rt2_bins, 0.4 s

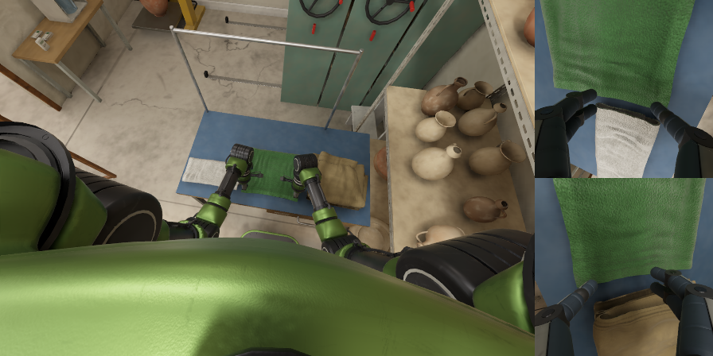R 426 -82 874, 30 0 -95, 95 0 30, 73, tips 0 -46 146, 12 44 147, -12 44 147. L 426 163 874, 30 0 -96, -96 0 -30, 74, tips 0 46 146, 12 -45 147, -12 -45 147. Base. Camera 88 9 1800, 35 6 -94, 16 -99 0

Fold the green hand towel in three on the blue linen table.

0 149 128 126 127 134 128 103 128 128 128 128 128 128 128 128 128 149 129 126 128 135 128 101 128 128 128 128 128 128 128 128 128 128 128 128
